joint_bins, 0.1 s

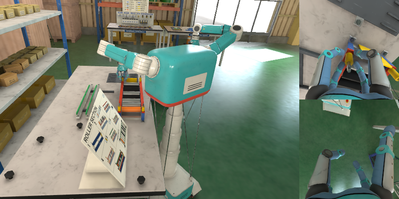R joints 58 117 -42 131 -62 87 -112, 277 -421 1140, 1 0 -100, 84 -54 1, 32, tips 0 -23 123, 92 0 112, 0 23 123, -94 0 111. L joints 91 35 -97 78 -79 69 4, 518 127 939, 0 0 -100, 58 -81 0, 35, tips 0 24 123, 24 0 124, 0 -24 123, -24 0 123. Torso joints 497. Base. Camera -772 866 1586, 68 -55 -49, -60 -80 6

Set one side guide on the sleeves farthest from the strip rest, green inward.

128 128 128 128 128 128 128 65 128 128 128 128 128 128 128 128 128 128 128 128 130 129 129 129 129 130 128 72 128 128 128 128 128 128 128 128 128 128 128 128 128 128 128 128
